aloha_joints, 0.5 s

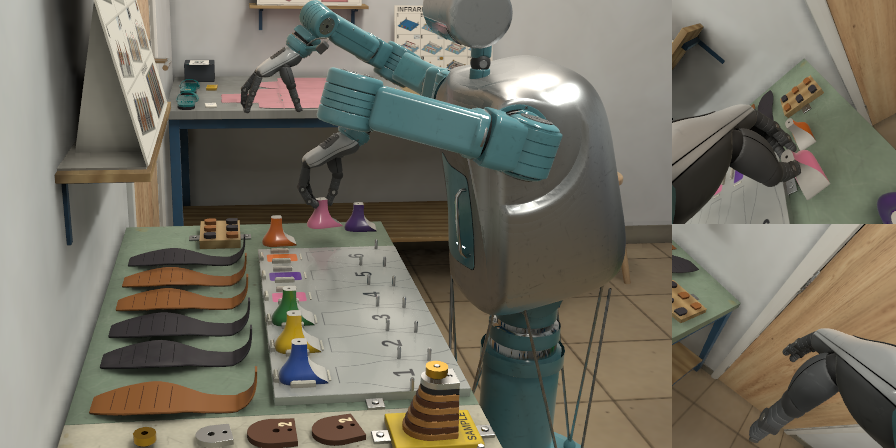R joints 114 81 -70 117 82 -85 36, 503 -378 210, 0 0 -100, 100 0 0, 96, tips 15 -12 123, 24 105 124, 6 106 125. L joints 120 -1 -96 116 71 -100 126, 425 -47 90, 0 0 -100, -98 -19 0, 14, tips 15 -31 124, 24 -59 126, 6 -61 125. Torso joints 166. Base. Camera 600 1602 602, -12 -94 -32, -99 12 2
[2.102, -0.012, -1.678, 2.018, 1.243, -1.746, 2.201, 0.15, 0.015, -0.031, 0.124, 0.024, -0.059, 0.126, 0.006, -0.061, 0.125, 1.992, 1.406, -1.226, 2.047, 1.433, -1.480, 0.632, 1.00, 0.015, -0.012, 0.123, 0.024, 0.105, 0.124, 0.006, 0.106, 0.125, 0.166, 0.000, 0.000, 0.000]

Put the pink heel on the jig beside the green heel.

[2.167, 0.339, -1.628, 2.210, 1.266, -1.695, 1.981, 0.00, 0.016, -0.041, 0.121, 0.023, -0.053, 0.124, 0.006, -0.056, 0.123, 1.992, 1.406, -1.226, 2.048, 1.433, -1.480, 0.632, 1.00, 0.015, -0.012, 0.123, 0.024, 0.105, 0.124, 0.006, 0.106, 0.125, 0.166, 0.000, 0.000, 0.000]
